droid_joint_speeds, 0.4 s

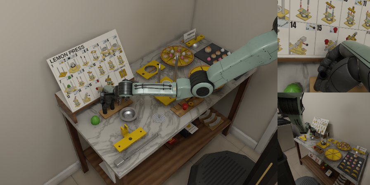R joints -48 40 50 -34 -64 90, 662 504 84, 17 33 -93, 89 -46 0, 16, tips 20 39 148, 31 74 149, 7 74 149, -13 51 67. Torso joints 677. Base. Camera -173 969 1116, 54 -46 -71, -66 -75 -1

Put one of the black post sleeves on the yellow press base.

[0.00, 0.00, -0.01, 0.00, 0.00, 0.00, 0.99, 0.000, 0.000, 0.000, 0.000, 0.000, 0.000, 0.000, 0.000, 0.000, 0.000, 0.000, 0.000, 0.079, 0.000, 0.000, 0.000]
